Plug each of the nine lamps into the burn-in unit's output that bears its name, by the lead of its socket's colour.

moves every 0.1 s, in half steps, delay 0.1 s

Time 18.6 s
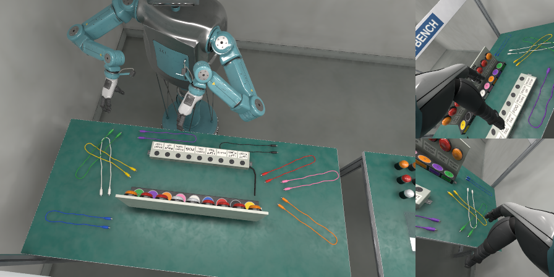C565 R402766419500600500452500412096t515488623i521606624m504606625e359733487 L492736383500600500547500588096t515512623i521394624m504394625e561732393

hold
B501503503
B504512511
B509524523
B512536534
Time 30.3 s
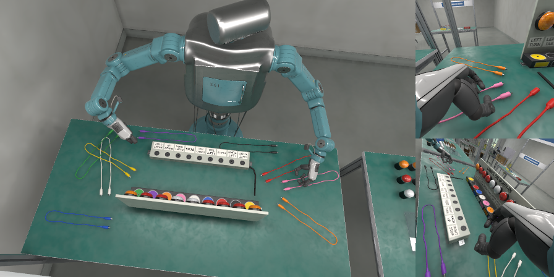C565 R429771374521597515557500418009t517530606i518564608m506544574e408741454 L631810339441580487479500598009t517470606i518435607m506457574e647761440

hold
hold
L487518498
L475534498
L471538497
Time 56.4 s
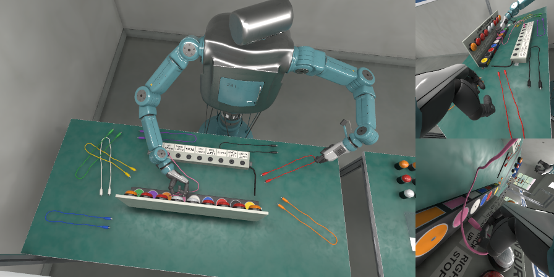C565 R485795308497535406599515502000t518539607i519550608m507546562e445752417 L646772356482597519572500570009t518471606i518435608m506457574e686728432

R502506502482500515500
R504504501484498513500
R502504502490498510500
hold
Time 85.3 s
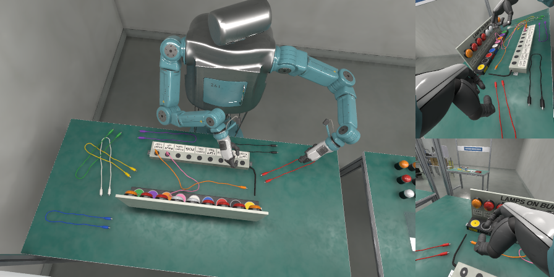C565 R550764347560580491485500401009t518529606i518565607m507543574e469766403 L628772356481596519571500571010t517471606i517435608m506456574e667732432

hold
hold
R501522492
R501546480
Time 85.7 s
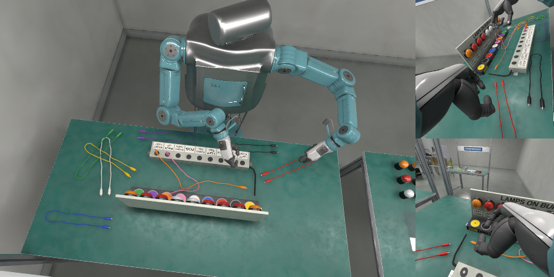C565 R550765347560580491485500401009t518529606i518565607m507543574e469766403 L628772356481597519571500571010t517471606i517435608m506456574e667732432

R502578465500498500500
R502602455
R504620451e497512517
R504624451
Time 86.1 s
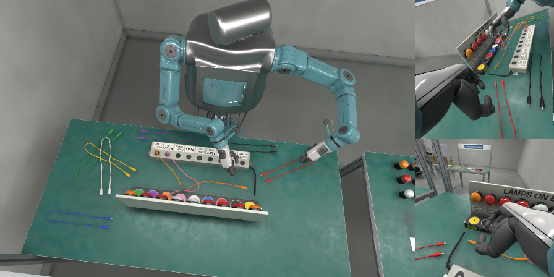C565 R550782339560580492486501401009t518529606i518565607m507543574e468769407 L628772356482597519571500571010t517471606i517435608m506456574e667732432

R505616457
R508602466
R509574480
R506548489498498500500
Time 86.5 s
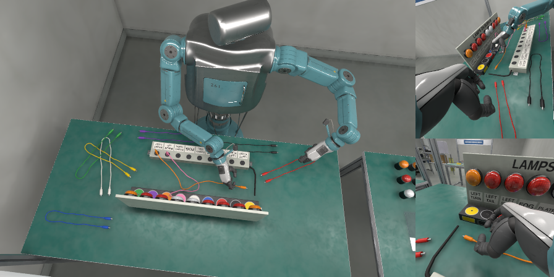C565 R552805331560580492486501401009t518529606i518565607m507543574e472770408 L628772356482597519571500571010t517471606i517435608m506456574e667732432

R505526495
R504514497
R502506500
hold
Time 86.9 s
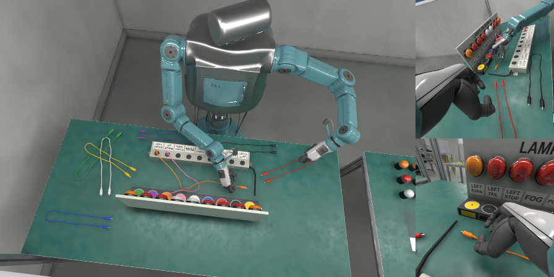C565 R552810330559580492487500401009t518529606i518565607m507543574e473770408 L628772356482597519571500571010t517471606i517435608m506456574e667732432

hold
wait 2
R500516498500504500500
R504534497500506500500
R511538496
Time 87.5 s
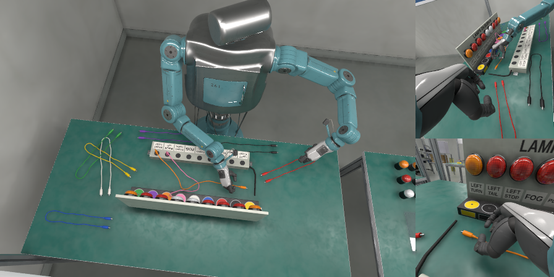C565 R552812330559580491485500401009t518529606i518565607m507543574e475771409 L628772356482597519571500571010t517471606i517435608m506456574e667732432

R520534497500502500500e526496496
R520526497e521492490
R514522498e515494491
R508518499e507496493
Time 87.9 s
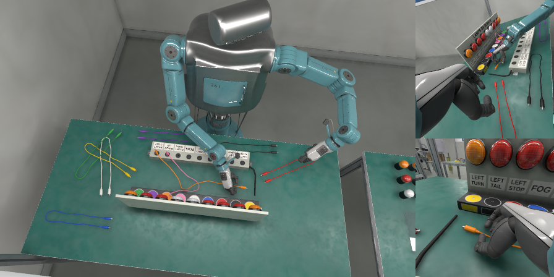C565 R556819329559580490484500401009t518529606i518565607m507543574e480770408 L628772356482597519571500571010t517471606i517435608m506456574e666732432

R504516499e503496493
hold
Rt499501500i500499500
Rt500504499i501496499m500500498
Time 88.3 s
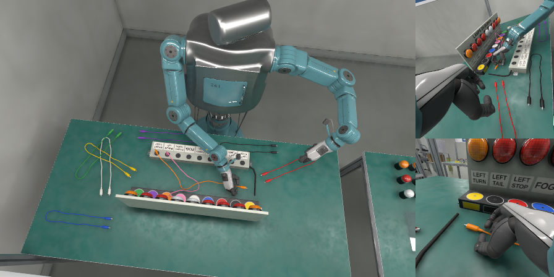C565 R557821329560580490484500401009t518529606i518564607m507543574e480769407 L627772356482597518571500571010t517471606i517435608m506456574e666732432

Rt500507498i501493498m500500497
Rm500500497
Rt500511496i501490496m500500497
R498506500t501517492i503485492m500500497
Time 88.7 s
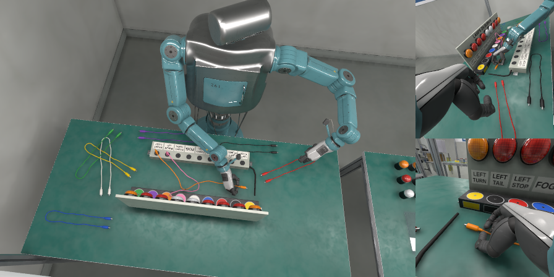C565 R557821329560580490484500401000t519536604i519558605m507543571e480769407 L628772356481597519571500571010t517471606i517435608m506456574e667732432

Rt502519489i504483490m500500497
Rt502518489i503484490m500500497
Rt502516490i503485491m500500497
Rt501514491i503486492m500500497
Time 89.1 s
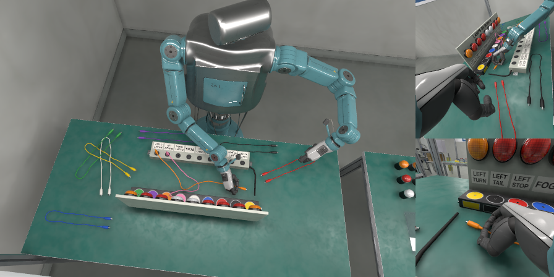C565 R557821329559580490484500401000t519541603i519554605m507543567e480769407 L628772356482597519571500571010t517471606i517435608m506456574e666732432

Rt501513493i502487493m500501498
Rt501511494i502488494
R498494500502498500500t501508496i502490496m500501500
R498476500502494500500t500506497i501492497m500500502
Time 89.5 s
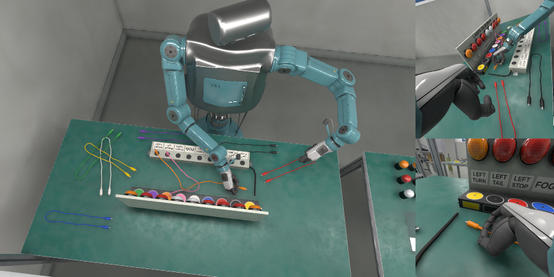C565 R557821329560580490484500401000t519541604i520554606m507544565e480769407 L628772356482597519571500571010t517471606i517435608m506456574e666732432

R495448497500480500500t500506497i501494497
R491424497498464502500t500505498i501494498m500500502
R485410496499450504500t500504498i501496498
R483406495501444506500t499502499i500497499m500500502
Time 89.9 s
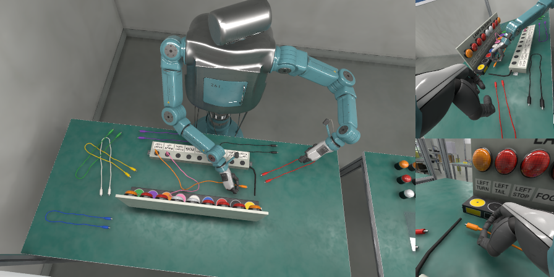C565 R556809329559580500502499400000t519540606i519553607m507544567e469762398 L628772356481597519571500571010t517471606i517435608m506456574e667732432

R479404494501440506500t499503499e444400422
R477404494499440508500m500500502
R470406491496440511500m499500502
R464410490492440514500
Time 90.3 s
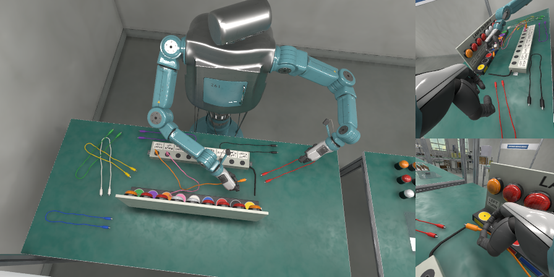C565 R551790328550584523542500409000t518540606i519553608m507544569e461744385 L628772356481597519571500571010t517471606i517435608m506456574e666732432

R454418490489442516500m500500502
R439428488487444516500i501497498
R427442486483446517500t500503498
R418456484477448518500
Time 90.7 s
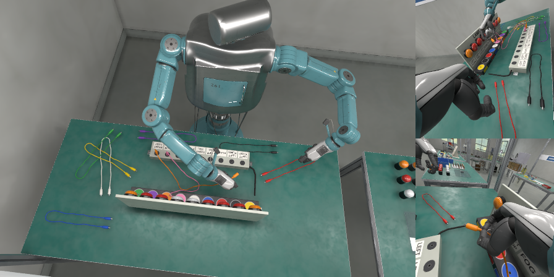C565 R539775326528591531574500433000t518540606i519554608m507544571e459732380 L628772356481597519571500571010t517471606i517435608m506456574e666732432

R414470482473450519500
R410480481467454520500
R408488481463458519500
R404494482458462517500m500500499
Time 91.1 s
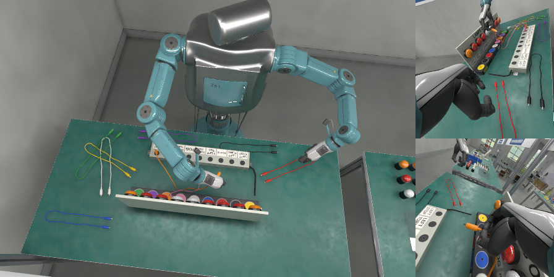C565 R517769321505599513594500465000t519540606i519554608m507544571e453727380 L628772356481596519571500571010t517471606i517435608m506456574e666732432

R404498484456464514500e433492524
R406500484451468512500
R406500484449474511500
R406500484446478507500
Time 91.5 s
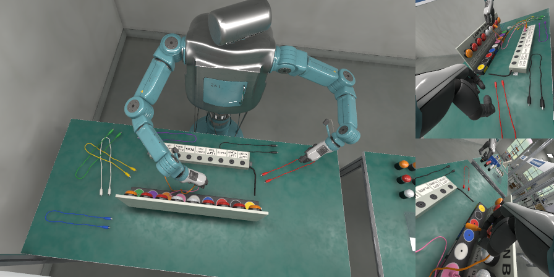C565 R499768317496599484599501486000t519540606i519554608m507544570e438727387 L628772356481596519571500571010t517471606i517435608m506456574e666732432

R406500484446480505500
R406500484444482503500
R408508483443486502500
R412522485443490500500
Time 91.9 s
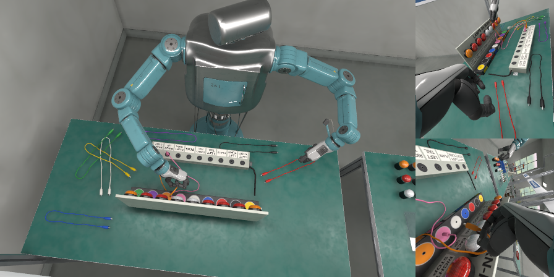C565 R477768312499581442600501500000t519540606i519554608m507544570e424732400 L628772356481596519571500571010t517471606i517435608m506456574e667732432

R431546487441492500500i500496498e463542571
R460576493441494500500t499504498m500500499
R484592499451498500500t500505497i501495497
R494594501468500501500m500500499
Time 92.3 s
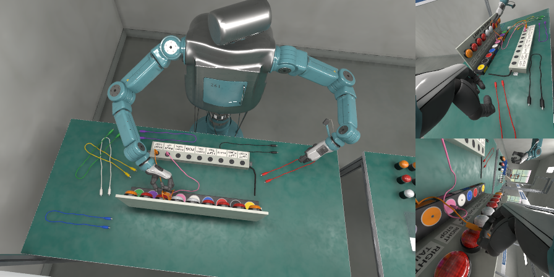C565 R468778309503556417600501504000t518540606i519553608m507544570e420744414 L628772356481596519571500571010t517471606i517435608m506456574e667732432

R498580500484500501500t500506497m500500499
R500560500i501494497m500500498
R502536500498500500500t500507496i501493496
R502518500m500500498
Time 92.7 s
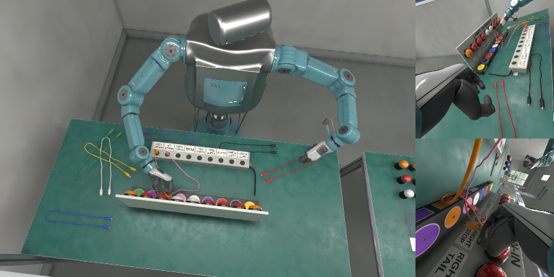C565 R467793309502547412600501504000t519540606i519553608m507544568e426753416 L628772356481597519571500571010t517471606i517435608m506456574e666732432

R500508500t500508495i501492495
Rm500500498
Rt501509495i502491495
hold
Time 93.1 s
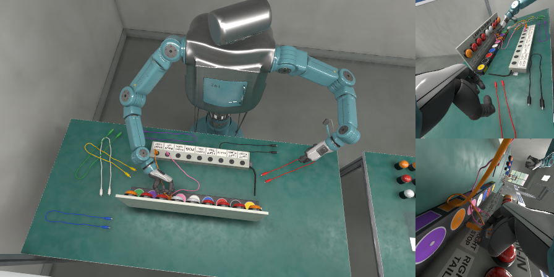C565 R468794309502547412600502503000t518540606i519553608m507544566e426754416 L628772356482597519571500571010t517471606i517435608m506456574e666732432

Rt501510494i502490494m500501499
Rt501511494m500501499
Rt501512493i502489493m500501498
hold
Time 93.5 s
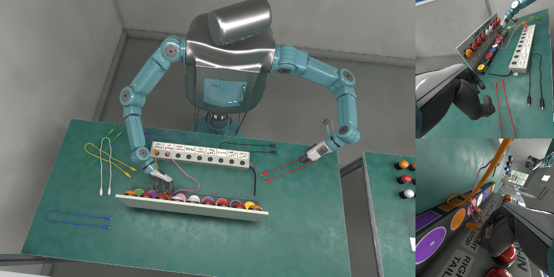C565 R468794309502547412600502503000t519540606i520553608m507545565e426754416 L628772356482597519571500571010t517471606i517435608m506456574e666732432

hold
R500504502503500504500
R501508506506500509500
R501510508508500511500
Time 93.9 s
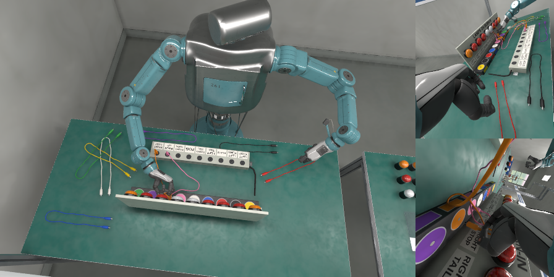C565 R468795309501548412600503503000t518540606i519553608m507545563e426752416 L628772356481597519571500571010t517471606i517435608m506456574e666732432

R501510506508500509500
R501510504505500505500
R500510502
R500512500
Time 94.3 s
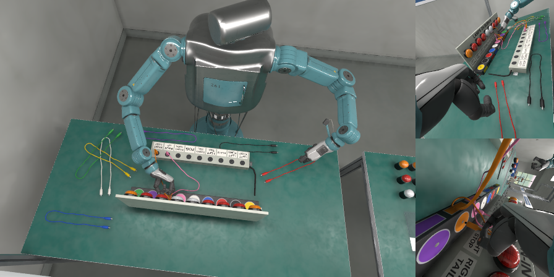C565 R468797311499552414600509504000t518540606i519553608m507545563e425751415 L628772356481597519571500571010t517471606i517435608m506456574e666732432

R500512500e503500495
R500512498
R499516496t501514491i503487491
R501518496t502517489i504485489
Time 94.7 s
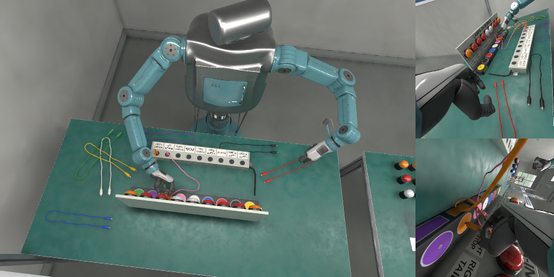C565 R468799310499551414600509504000t518540606i519553608m507545563e426751414 L628772356481597518571500571010t517471606i517435608m506456574e667732432

R500520498t502519487i504483487
R500522502i504482487
R500524502t502519486
R500526502t502520486
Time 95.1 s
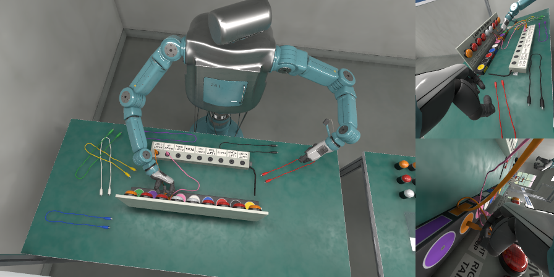C565 R468800309499551414600509504000t518541606i519553608m507545563e427752414 L628772356481597518571500571010t517471606i517435608m506456574e666732432

R500530502i505481486m500500501
R500532502t503521485
hold
Rt503522484i505480485
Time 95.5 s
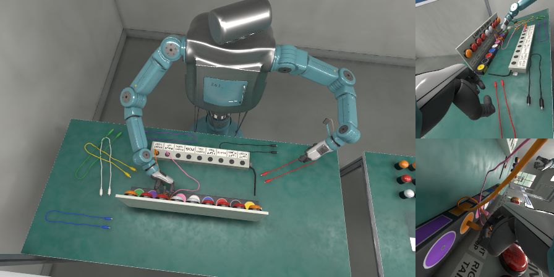C565 R468800309499551414600508503000t518541606i519553607m507545564e428753414 L628772357481597518571500571010t517471606i517435608m506456574e666732432

hold
Ri505479484m500500499
R500524502t502520486i504482487m500499500
R500508500500500500500t501508495i502493494m500498503
R500502500t499495500i499506499m499499508
R500502500t499489501i498511501m499500506
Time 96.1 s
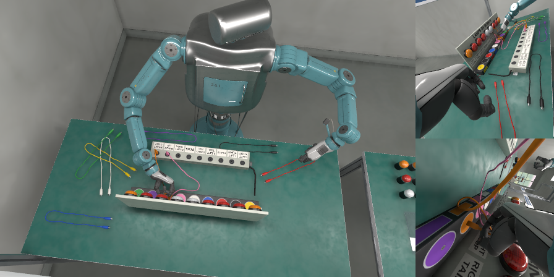C565 R468800309499551414600508503000t519541606i520554607m507543566e427753414 L628772356481597519571500571010t517471606i517435608m506456574e666732432

R500496510t498487501i498512501m500500506
R501482528t499490501i498510501m500500502
R501456540t499497500i499503500m500500502
R501424544500502500500i500499500m500500502
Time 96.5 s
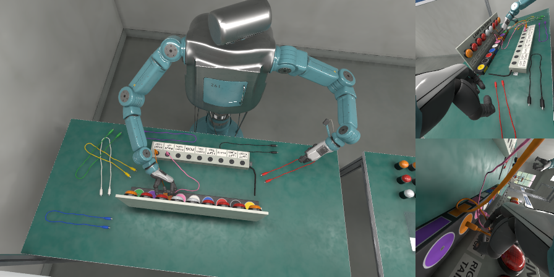C565 R468796314498551414600508503011t517528606i517566607m506543572e422750418 L628772356481597519571500571010t517471606i517435608m506456574e667732432

R492398536504508497500t500501500i500498500
R477386522508516497500
R450406515513528496500
R416448516517538493500
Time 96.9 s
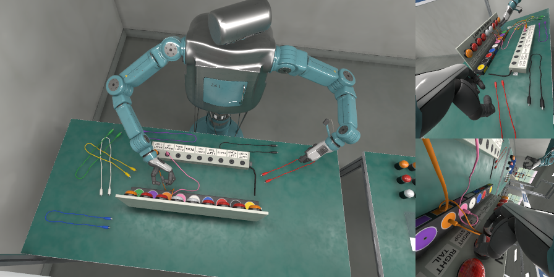C565 R464777319492553416600508495010t517529606i518565608m506543574e411736423 L628772356481596519571500571010t517471606i517435608m506456574e667732432

R400482519521546490500
R402498519525550490500
R411500515524554488500
R421502511524556486500
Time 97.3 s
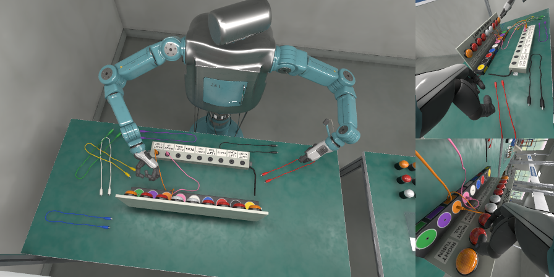C565 R443773324470567432593505464010t517529606i518565607m506543574e407731429 L628772356481597519571500571010t517471606i517435608m506456574e666732432

R427500510523556482500
R433500511523558480500
R437502513521558478500
R441502510518556475500
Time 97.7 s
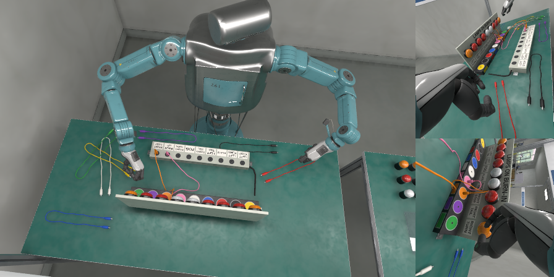C565 R428774327457581459571503430010t517529606i518565607m506543574e407730430 L628772356481597519571500571010t517471606i517435608m506456574e667732432

R445504509516556473500
R447506509514556473500e501496492
R449510509511556472500
R449512509509556470500
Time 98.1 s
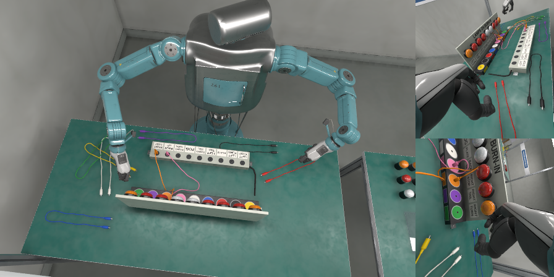C565 R416775330463592486538501408010t517529606i518565607m506543574e407730428 L628772356481597519571500571010t517471606i517435608m506456574e666732432

R453516510505556469500
R455520510503556469500
R459524509499556468500
R463526506495556468500
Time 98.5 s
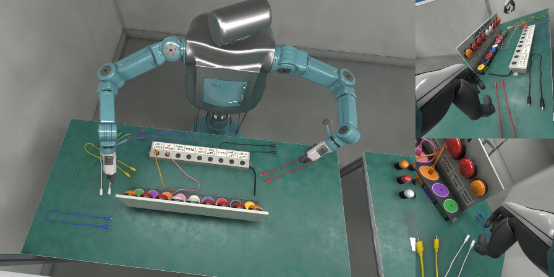C565 R407779333482598500498500400010t517529606i518565607m506543574e407731429 L628772356481597519571500571010t517471606i517435608m506456574e667732432

R465530508493556469500
R469534507491556471500
R475538506487556472500
R479540506485556472500
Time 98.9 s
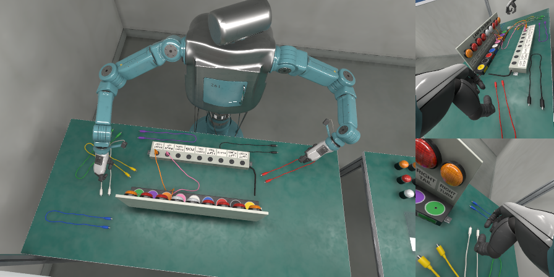C565 R401786334504600497459499409010t517529606i518565607m506543574e408735431 L628772356481597519571500571010t517471606i517435608m506456574e667732432

R481540505481556475500
R483542505480556477500
R485544505478556477500
R485544505474556480500
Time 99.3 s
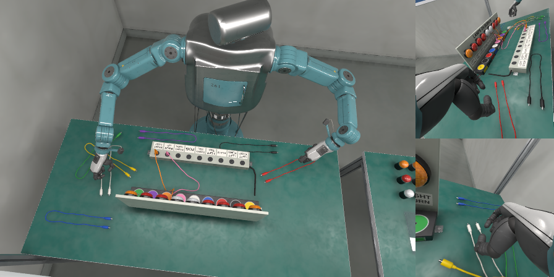C565 R398794335518596479426499433010t517529606i518565607m506543574e410741435 L628772356481597519571500571010t517471606i517435608m506456574e667732432

R486544502473556482500e521544515
R488546502471556487500
R490544500474554488500
R494540499476548492500
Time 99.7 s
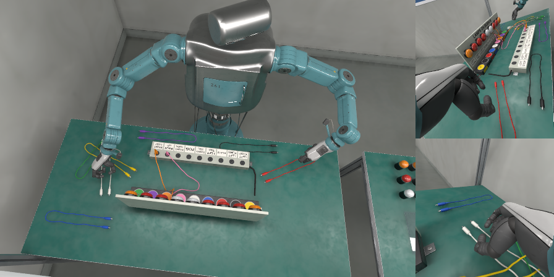C565 R395804334515586451404500471010t517529606i518565607m506543574e416751437 L628772356481597519571500571010t517471606i517435608m506456574e667732432

R495534497481536495500
R497528496487524498500
R499518496492514499500
R502510498
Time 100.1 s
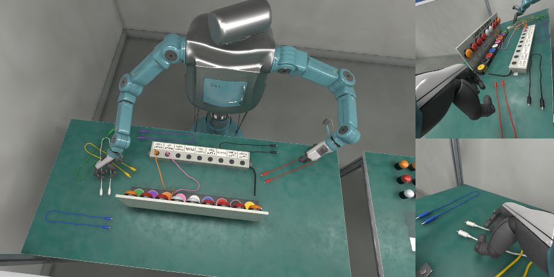C565 R394809333507581441401501490010t517529606i518565607m506543574e423759436 L628772356482597519571500571010t517471606i517435608m506456574e667732432

R500504498498502500500
hold
R500500500
hold
